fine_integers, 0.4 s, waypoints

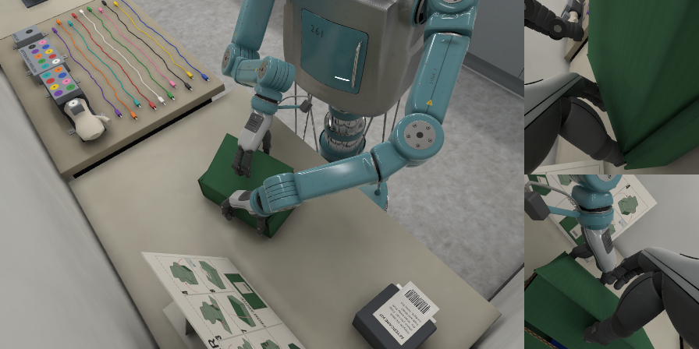R 481 28 951, 12 1 -99, 99 8 12, 68, tips 15 -2 124, 21 80 125, 4 83 125. L 580 74 851, 17 2 -99, -12 99 0, 72, tips 14 -4 125, 19 -91 125, 4 -92 126. Base. Camera 864 461 1700, -40 -43 -81, -65 75 -8
48086,2782,95097,20769,22456,1279,6827,1452,-171,12389,2142,8040,12535,443,8273,12501,58025,7443,85057,-1836,29652,159,7196,1380,-429,12492,1947,-9074,12528,423,-9177,12556,0,0,0

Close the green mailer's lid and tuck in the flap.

47421,2625,92882,20718,22335,1450,5028,1547,1617,12491,2091,7881,12535,448,8265,12506,57852,7429,84886,-1680,29618,179,7335,1486,-260,12493,2147,-9066,12540,424,-9200,12557,-32,19,2
